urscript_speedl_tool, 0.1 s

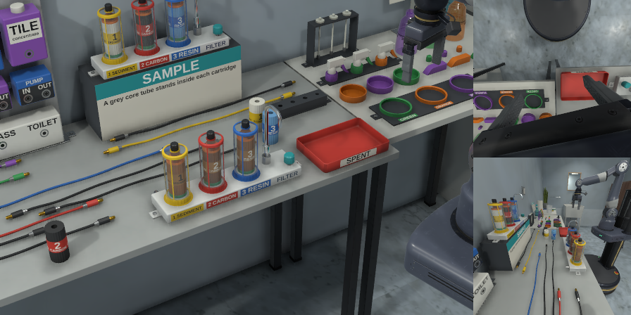R 417 902 1628, 0 100 0, -71 0 -70, 110. Base. Camera 1949, -1 58 82, 100 2 0

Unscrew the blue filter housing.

speedl(in_tool([-0.003, 0.005, 0.001, 0.00, 0.00, 0.00]), a=5)
rq_move(0)
set_base([0.095, 0.124, -0.10])
